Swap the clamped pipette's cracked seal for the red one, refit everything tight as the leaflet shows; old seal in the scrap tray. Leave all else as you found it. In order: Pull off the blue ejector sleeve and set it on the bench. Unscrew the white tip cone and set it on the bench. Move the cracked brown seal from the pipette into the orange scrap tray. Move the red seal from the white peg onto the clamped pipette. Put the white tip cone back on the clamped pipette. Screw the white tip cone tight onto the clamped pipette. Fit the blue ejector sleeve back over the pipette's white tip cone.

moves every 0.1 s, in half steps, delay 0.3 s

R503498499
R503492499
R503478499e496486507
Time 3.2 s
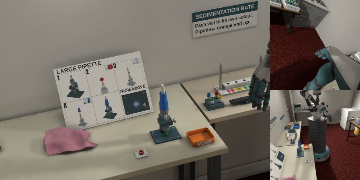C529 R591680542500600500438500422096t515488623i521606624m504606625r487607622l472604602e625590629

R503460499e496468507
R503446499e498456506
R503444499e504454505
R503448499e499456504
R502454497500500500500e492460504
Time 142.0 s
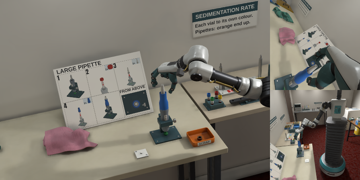C529 R508704628478596517418472550059t515510624i524584625m507585625r490540564l479539557e609705595

R553450468501500506500
R553458468499500504500
R546468471499500504500
R536476476
R526482479
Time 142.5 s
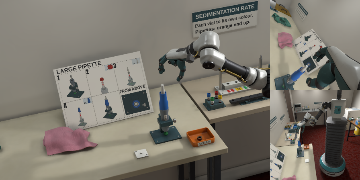C529 R520691621473595518420468550060t515510624i524585625m506585625r490540566l478539559e616701604

R513488487
hold
hold
hold
hold
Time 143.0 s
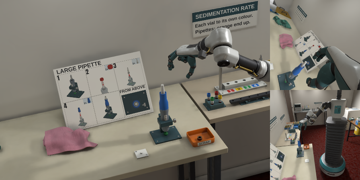C529 R525688618473595518420467550060t515510624i524585625m506585625r490540566l478539559e623697609

hold
hold
R496498495499500502500
hold
R498498496
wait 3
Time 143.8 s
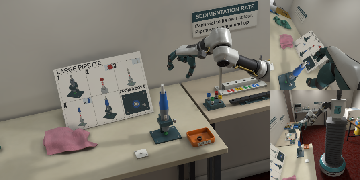C529 R525688618472595517420467550060t515510624i524585625m506585625r490540566l478539559e623697609

hold
hold
hold
hold
hold
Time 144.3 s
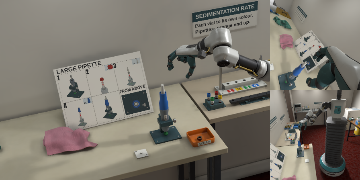C529 R525688618472595517420467550060t515510624i524585625m506585625r490540566l478539559e623696609

hold
hold
hold
hold
hold
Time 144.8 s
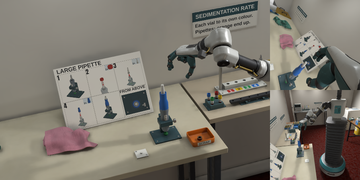C529 R525688618472595517420467550060t515510624i524585625m506585625r490540566l478539559e623696609

done
